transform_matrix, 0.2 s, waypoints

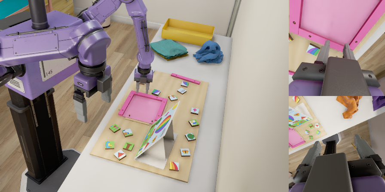R 530 -246 1255, 0 0 -100, 0 -100 0, 94. L 347 349 866, 0 -1 -100, -87 -50 0, 39. Base. Camera 936 -708 1781, -38 69 -62, 85 52 7
right matrix: 1.000 -0.001 0.001 0.530 -0.001 -1.000 0.001 -0.246 0.001 -0.001 -1.000 1.255; gripper: 0.094
left matrix: 0.499 -0.867 -0.001 0.347 -0.867 -0.499 -0.007 0.349 0.006 0.005 -1.000 0.866; gripper: 0.039
base: 0.000 0.000 0.000

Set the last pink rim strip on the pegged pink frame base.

right matrix: 1.000 -0.001 0.002 0.530 -0.001 -1.000 0.000 -0.246 0.002 0.000 -1.000 1.255
left matrix: 0.718 -0.696 -0.006 0.375 -0.696 -0.718 -0.002 0.429 -0.003 0.006 -1.000 0.872
